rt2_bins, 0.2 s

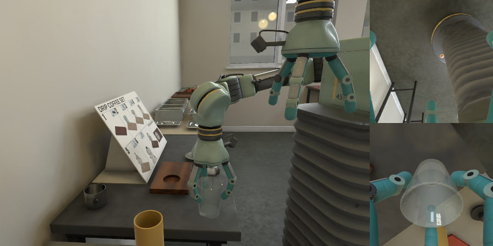R 535 34 62, 0 0 -100, 0 100 0, 57, tips 0 -36 146, 32 18 146, -32 18 147. L 385 159 305, 0 0 -100, 18 -98 0, 142, tips 0 82 147, 71 -41 147, -71 -41 147. Base. Camera 684 547 386, -16 -95 -25, -98 17 -2

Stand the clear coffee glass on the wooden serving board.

0 128 128 128 128 128 128 180 128 128 128 128 128 128 128 128 128 128 128 128 128 128 128 0 128 128 128 128 128 128 128 128 128 128 128 128
